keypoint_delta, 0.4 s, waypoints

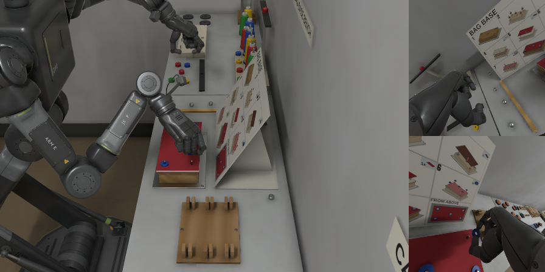R -55 765 979, 8 99 -7, 76 -11 -64, 10, tips 18 29 107, 18 63 108, 7 45 63, -10 43 56, -22 41 51. L -74 669 1409, 0 100 0, -100 0 3, 21, tips 17 -22 106, 17 -72 107, 6 -44 74, -10 -40 66, -21 -39 60. Base. Camera 862, -1 58 81, 100 2 0

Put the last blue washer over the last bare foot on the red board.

R499502502508500493494502505t500504497i501492497m499500500r500500500l501500500 L501500501503500498494500499i500501500m500500500r500500499l499500499 B500500500
